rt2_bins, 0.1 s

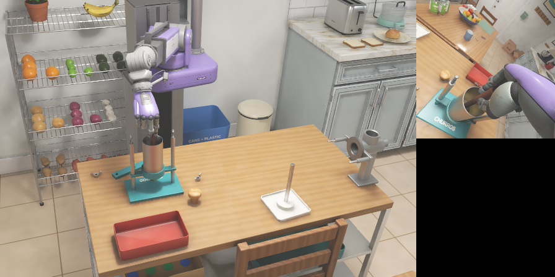R 628 -305 240, 1 0 -100, 99 -14 1, 4, tips 15 38 121, 24 59 122, 5 55 122, -8 28 66, -17 31 57. Base. Camera 1796 -728 1039, -73 40 -55, 45 89 5

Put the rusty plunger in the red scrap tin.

0 129 128 130 128 128 128 255 128 129 128 128 128 128 128 127 128 128 128 128 128 128 128 128 128 128
